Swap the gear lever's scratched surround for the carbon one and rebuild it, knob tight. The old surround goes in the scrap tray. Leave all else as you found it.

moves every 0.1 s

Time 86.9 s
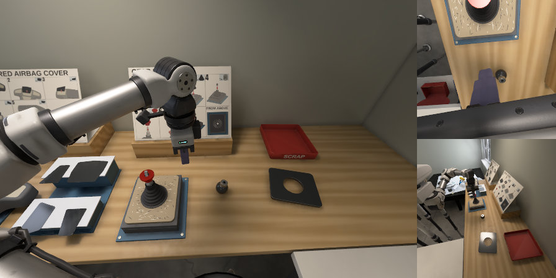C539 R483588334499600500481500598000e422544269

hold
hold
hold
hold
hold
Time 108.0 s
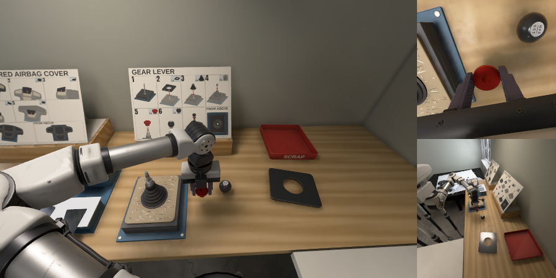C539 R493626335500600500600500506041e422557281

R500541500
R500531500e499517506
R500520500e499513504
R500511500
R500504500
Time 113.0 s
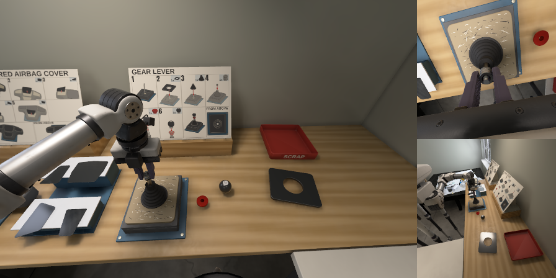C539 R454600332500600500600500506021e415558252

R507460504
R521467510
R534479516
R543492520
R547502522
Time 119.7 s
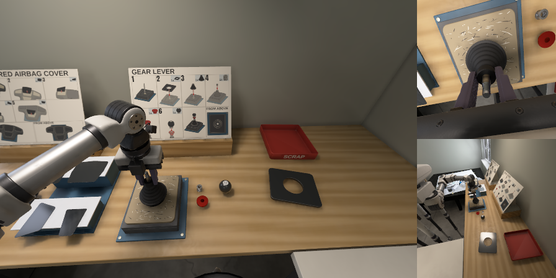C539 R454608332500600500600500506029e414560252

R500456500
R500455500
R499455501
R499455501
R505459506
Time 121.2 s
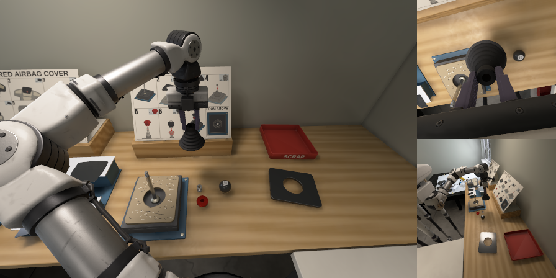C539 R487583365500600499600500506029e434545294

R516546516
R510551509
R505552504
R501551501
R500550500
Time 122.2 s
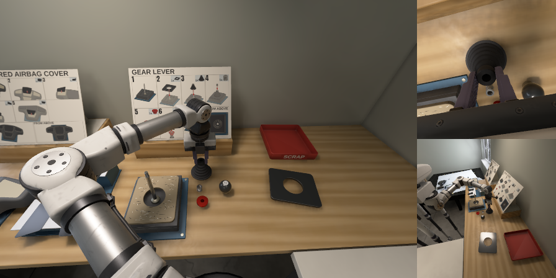C539 R492627370500600500600500506029e432565302

hold
R500500500
hold
hold
R500500500500500500522
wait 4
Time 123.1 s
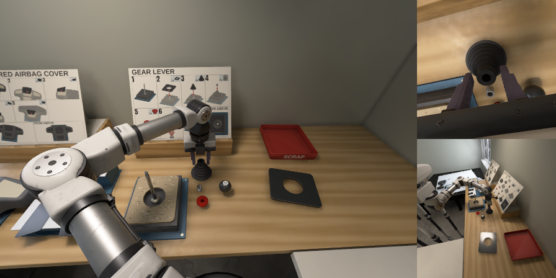C539 R492628370500600500600500506051e432565302

hold
R500494500501500500500
R500482501502500500500
R499474493506500501500
R499474479511500501500
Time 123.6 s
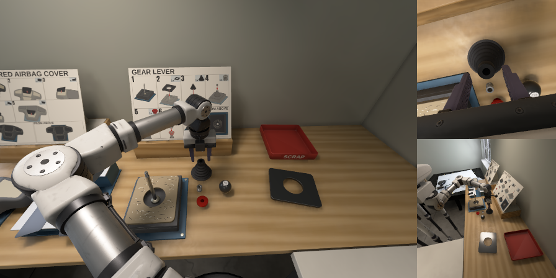C539 R491621369500600504600500506051e431561299

R498481465514500501500e477490459
R498491455515500500500
R498498450515500500500
R498501448515500501500
R490502453514500501500
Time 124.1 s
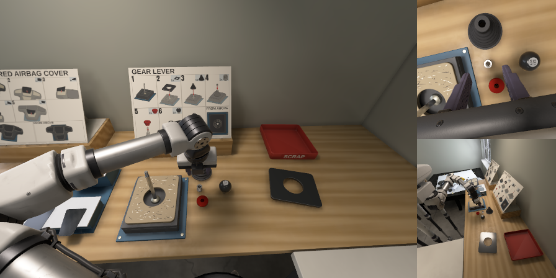C539 R490616345498595532600500506051e419558273

R478502463510500500500
R479502479505500500500
hold
R499501500
hold
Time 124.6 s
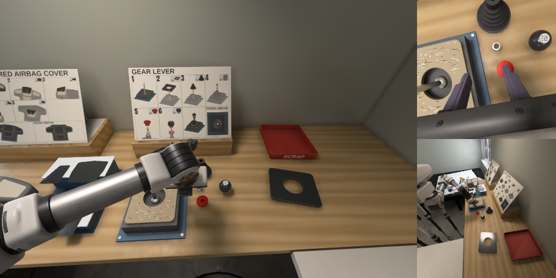C539 R483617335497591542600500506051e414561254

hold
R490501500
R479502499
R469504498
R465507498501501499500
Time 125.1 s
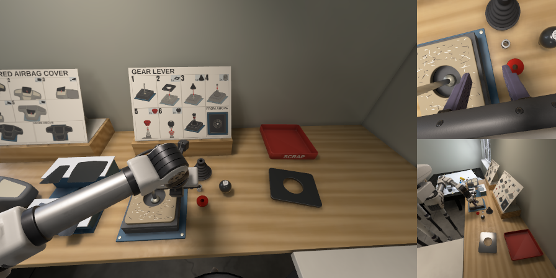C539 R475618334497591541600500506051e413564246

R473513499
R484516500
R493511500
hold
hold
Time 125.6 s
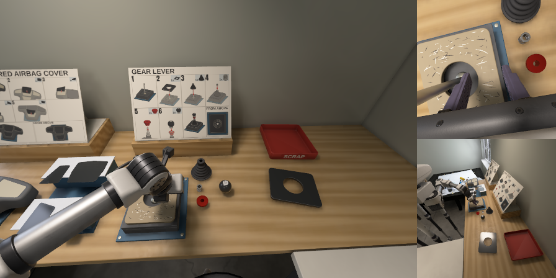C539 R467623334498591542600499505051e413570238

hold
R500506500
R500512500
R500514501
R500512501
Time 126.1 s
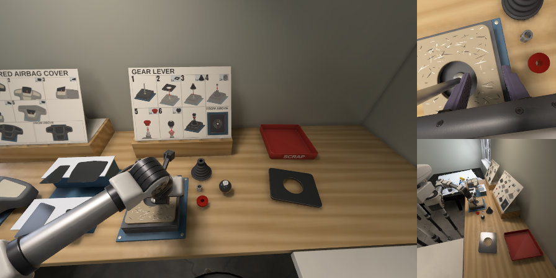C539 R467627334498591542600500505051e412572238

R500507500500499500500
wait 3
R500500500500500500460
R500500500500500500460
R500500500500500500460
hold
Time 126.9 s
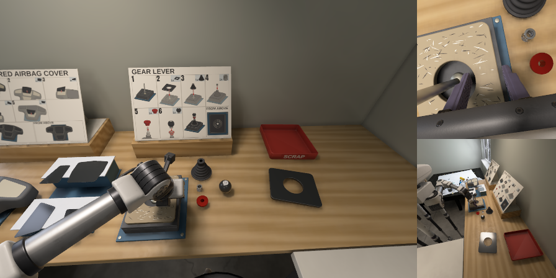C539 R467629334498591542600500506051e412572238

R500500500500500500460
R500500500500500500490
R499497500500500500490
R499492500500500500490
R499485500
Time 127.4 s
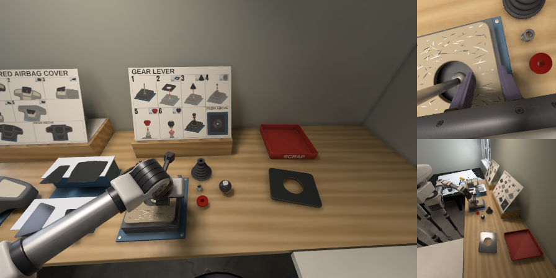C539 R467628334498591542600499505039e412572238

R499479500
R499471500
R499463501
R500457501
R500455500500500501500
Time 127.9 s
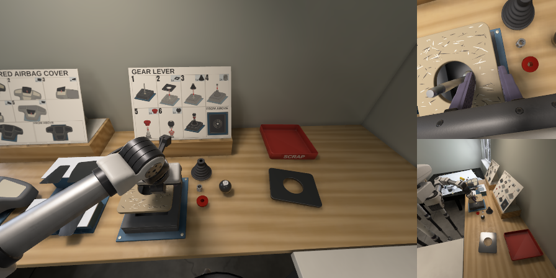C539 R466613334498591542600499506039e414563237

R500455500
R499455501
R507459503500504500500
R522466507500510500500
R536478512500513500500
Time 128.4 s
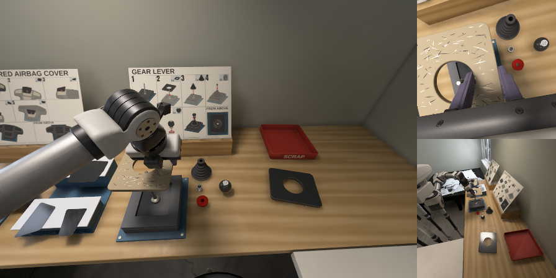C539 R471588335501591542600500499039e416554241

R546494515500514500500
R551504516500515500500
R553506517501515500500
R552506517501515500500
R552506518500515500500
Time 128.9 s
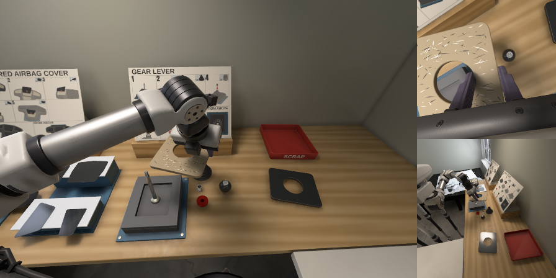C539 R495587343511591541597500474039e420548266

R551506520500515500500
R550506521500515499500
R550506522501515499500
R549506523501515500500
R549506524501515500500
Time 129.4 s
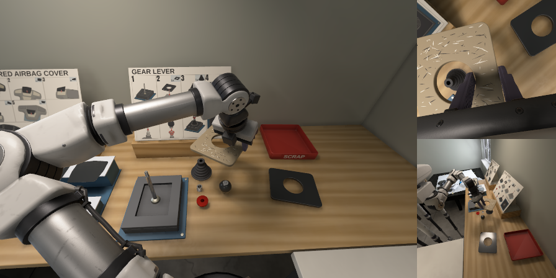C539 R523591354522591536586500448039e432546293

R548507526500515500500
R546507527500515500500
R546506528501515500500
R545506530501514499500
R544506531501514499500
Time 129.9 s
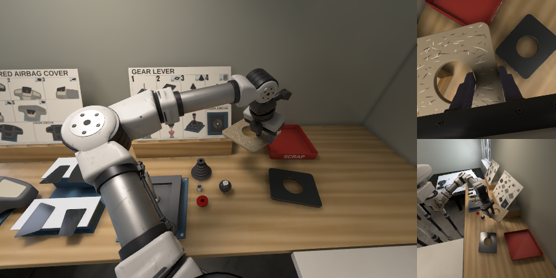C539 R549594368531591528567500426039e451551315

R543506533501515500500
R543506534501515500500
R542506534500515500500
R540507535500514499500
R539509536501514499500
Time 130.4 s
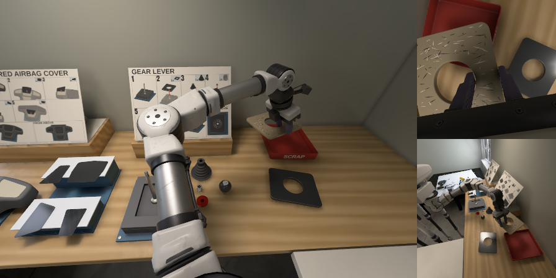C539 R575598388538591516542499409039e476559331

R538511537501515500500
R535518535501515500500
R531528531501514500500
R524539524501514500500
R516546516501514500500
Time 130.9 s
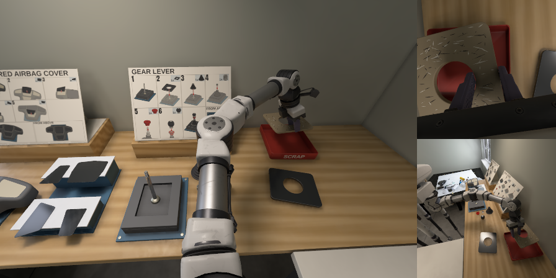C539 R593610404541591505515499401039e506570336

R508545509501512500500
R502536505501509500500
R499522502501506499500
R499509500
hold
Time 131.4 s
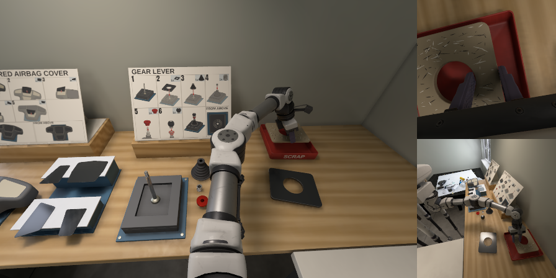C539 R595626406543590500500500400039e513579337

hold
hold
R499509501
R499519501500501500500
R499525501
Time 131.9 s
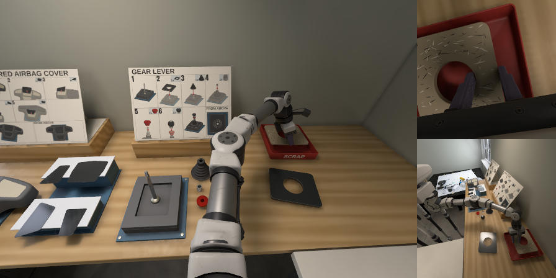C539 R595631406542591499499500400039e513581337

R499525501500501500500
R499519501
R500513500
hold
R499502500
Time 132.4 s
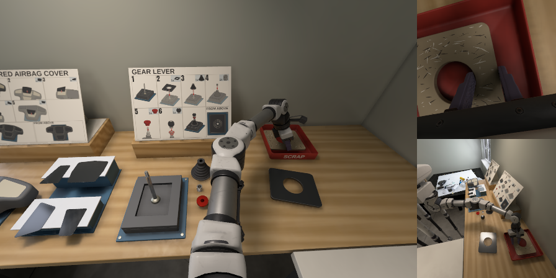C539 R595638407543590499499500400039e513585337

hold
hold
R500500500
hold
hold
hold
R500500500500500500514
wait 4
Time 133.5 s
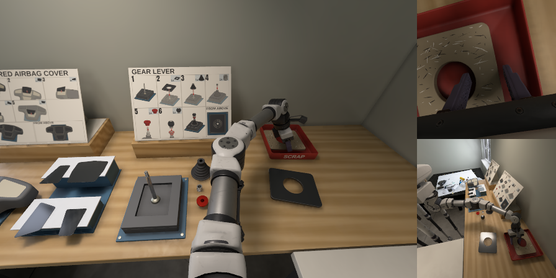C539 R595638407543590499499500400053e513585336

hold
R500496500
R500487500
R499476497500501500500
R497464490500502500500
R494463479500503500500
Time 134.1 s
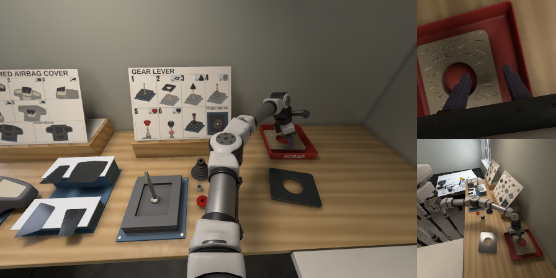C539 R594631406542591499498500400053e510580337

R490476464500503500500
R488491453500503500500
R487498448499504500500
R487499447499504500500
R487500447499503500500
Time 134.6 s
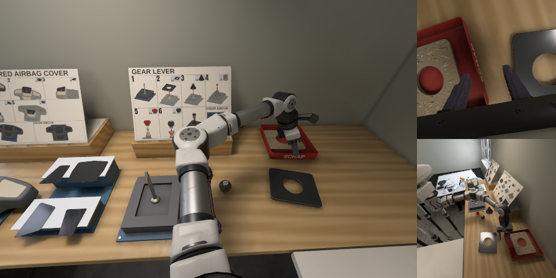C539 R589622384542591497492500400053e486577336

R487501448499503500500
R487501448499504500500
R487500448499504500500
R487500448499503500500
R488505450500503500500
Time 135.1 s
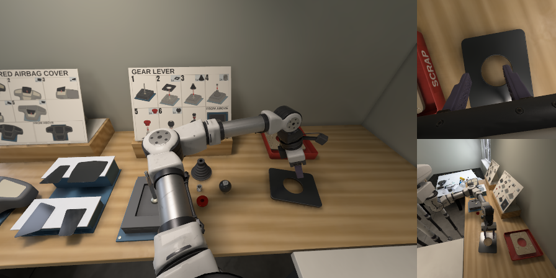C539 R581622353542591494486500401053e470575331

R489517456500504500500
R492526466499503500500
R496528481499502500500
R498522492499502500500
R499512498
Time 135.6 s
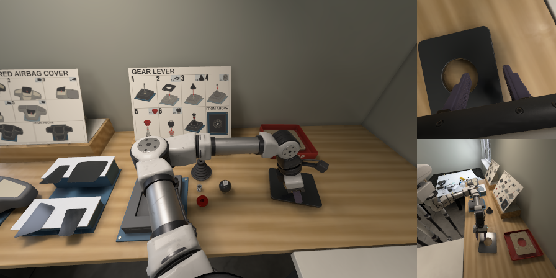C539 R577634338541591492481500402053e464580329

hold
hold
hold
R503506501
R506511501500501500500
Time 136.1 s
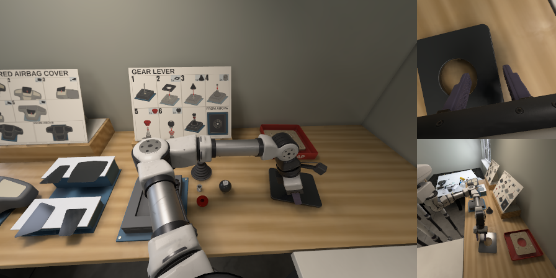C539 R578636339541591492481500402053e464581329

R505513500
R502511500
R500506500
hold
R500500500
hold
R500500500500500500460
R500500500500500500460
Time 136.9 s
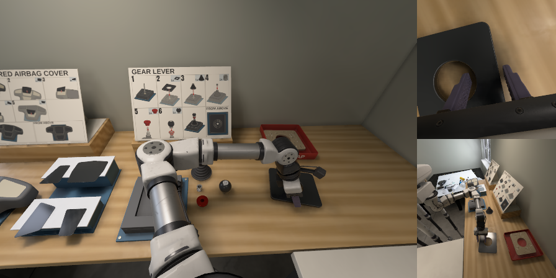C539 R579640339541591491480500402053e465583329

R500500500500500500460
R500500500500500500460
R500500500500500500490
R500500500500500500490
R500498500500500500490
R500489500
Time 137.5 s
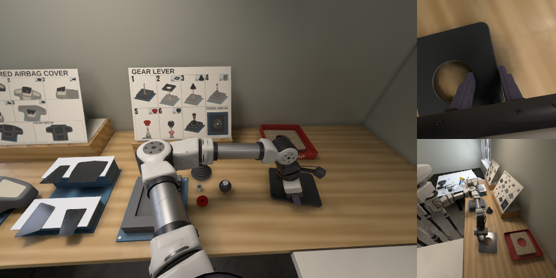C539 R579640339541591491480500402039e465583329

R500477501501499500500
R500464501501493500500
R499456502500486500500
R497452502500483500500
R494451501500482500500
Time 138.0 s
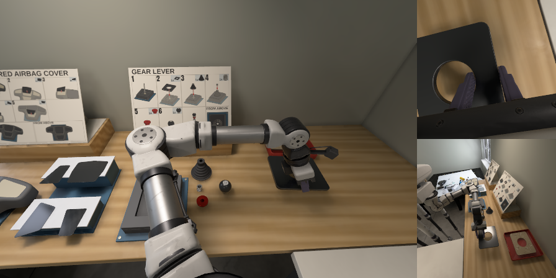C539 R578621339542591499497500400039e464571328

R485453501500481500500
R476457500500481500500
R466464500500481500500
R458473500500482500500
R453482499500482500500e462490468
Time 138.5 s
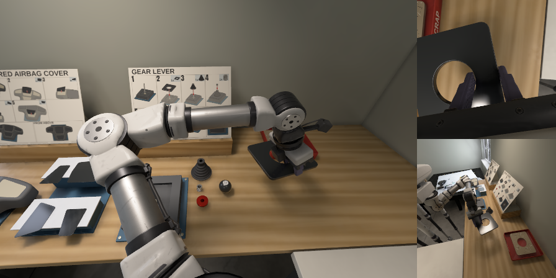C539 R561598339540590515535500406039e451556317

R451488498500481500500e462494465
R450491498500481500500
R449491498500481500500
R448491498500481501500
R448492498500482501500
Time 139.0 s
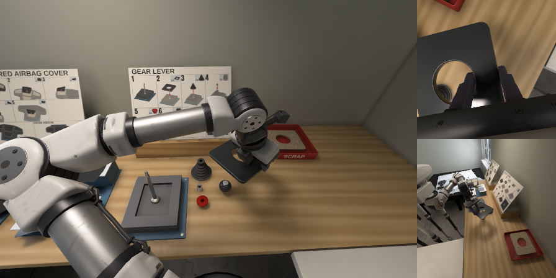C539 R533593338532590528566500425039e431553296

R449492499500482501500
R449492498500481500500
R449492498500481500500
R448492498500481501500
R448492498500481501500
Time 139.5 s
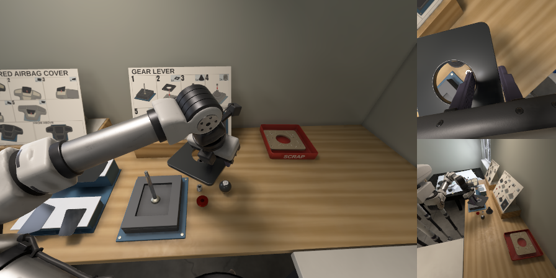C539 R505589337520590538588500453039e419554270

R448492497500481500500
R448491497500481500500
R448491497499481501500
R449492497500481501500
R450495498500482500500
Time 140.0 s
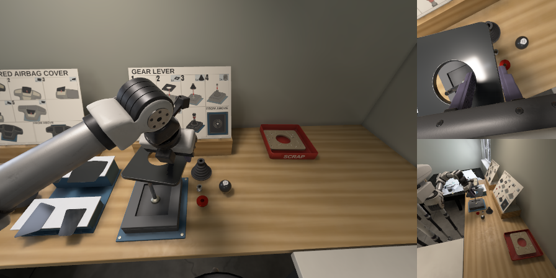C539 R477584335506590542599500487039e415556247

R459510498500482500500
R472527498500484501500
R487537499500490501500
R497540500
R501541500
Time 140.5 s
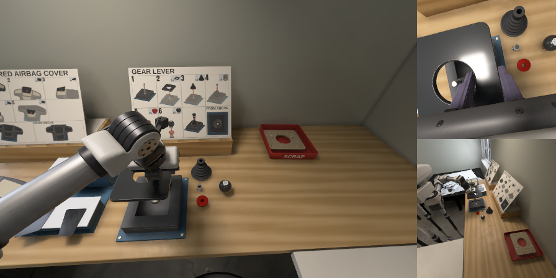C539 R467601334498591542600500506039e414561238

R501541499
R500541499
R500540500
R501533500
R501524499
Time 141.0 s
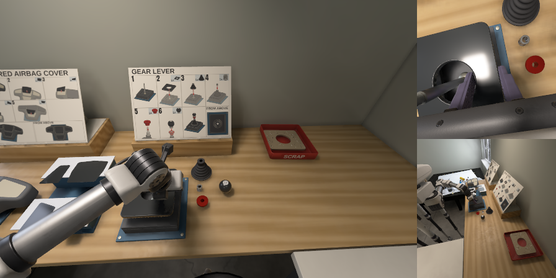C539 R467620334498591542600500506039e413571238

R501512499
hold
R500500500
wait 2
R499502499499500501500
R499504499498500502500
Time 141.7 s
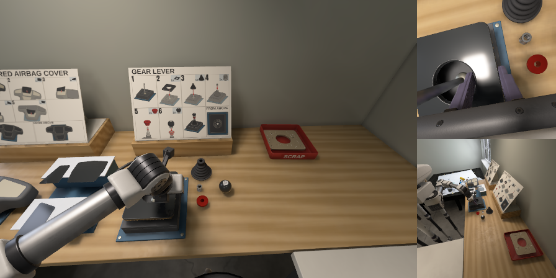C539 R467624334497591542600500505039e412573238

R499505498498500503500
R499506498498500503500
R499506499498500503500
R499505499
R500505499499500501500
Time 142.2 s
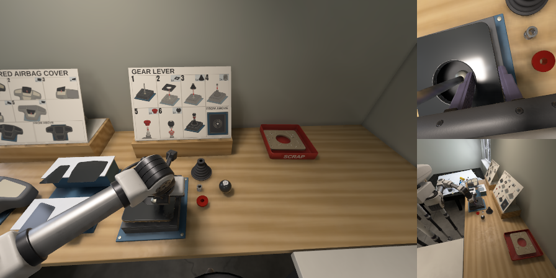C539 R466627334493592539600505505039e412571241

R501504501
R503501503
R504500504
R503501503501501500500
R501502502503501500500
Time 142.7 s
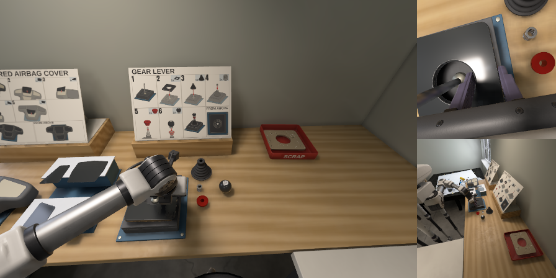C539 R467628334493592538600506505039e412571244

R501502501504500498500
R501501501503500496500
R500501501502500495500
R500502500501500496500
R500503500
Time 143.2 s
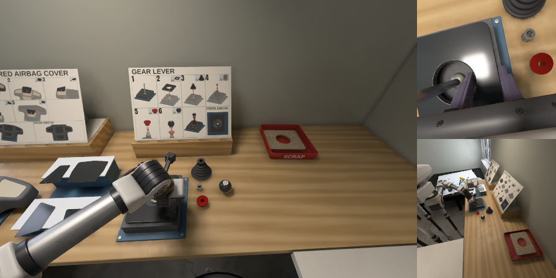C539 R467629334498591542600500505039e412575239

R500502500500500499500
hold
hold
R500501500500500499513
hold
hold
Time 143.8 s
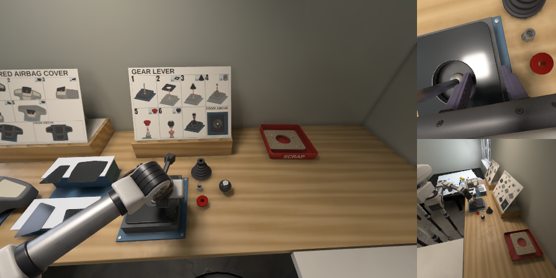C539 R467629334498591542600500505049e412576238

hold
R500495500
R500485500
R504475501
R511466501
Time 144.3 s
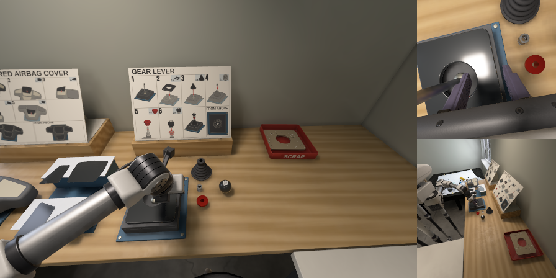C539 R468623334499591542600499505052e412573238

R520470506498500500500
R530484516495500500500
R532496528491500500500
R526501537487500500500
R520503542484500499500
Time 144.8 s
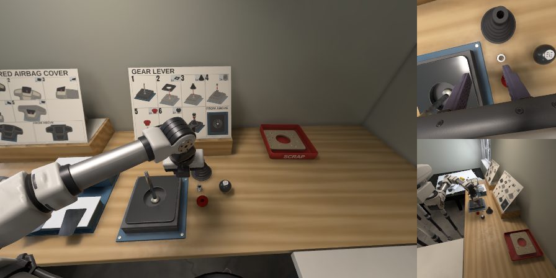C539 R481615345499595531600500505052e416561266

R518502544483500499500
R517503544483500500500e527501565
R517506542484500500500e531504560
R514511534488500500500
R508516521494500500500
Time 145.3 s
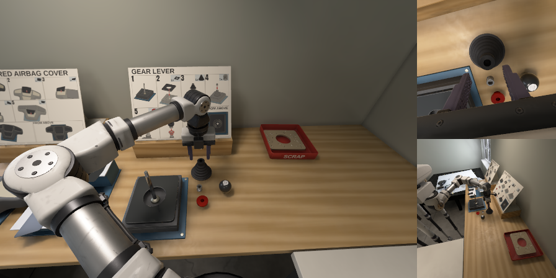C539 R491619368500600500600500506052e431561299

R502516509
R500509503
hold
hold
hold
R500509500
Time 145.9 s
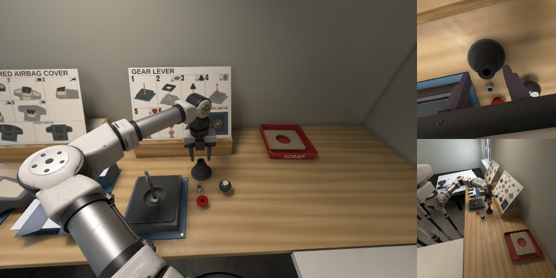C539 R491623370500600500600500506052e432563301

R500517500
R500513500
hold
hold
R500500500500500500472
hold
